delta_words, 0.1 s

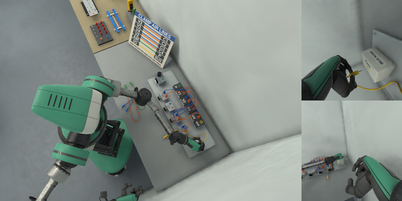R -78 1104 -37, 24 71 66, 97 -19 -16, 13, tips 17 27 107, 17 67 108, 6 43 74, -10 41 66, -22 39 60. L 355 1313 217, 84 38 39, -43 1 90, 1, tips 18 -35 107, 18 -56 109, 6 -45 62, -10 -43 56, -22 -42 51. Base. Camera 1425, 0 93 37, 100 0 0

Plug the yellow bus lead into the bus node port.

R right 0 open 1t500500500i500500500m500500500r500500500l500500500 L left 1 down 4 away 1 tipaway 1 tipright 1 close 1t500490495i502511493m500500500r500500500l500500500
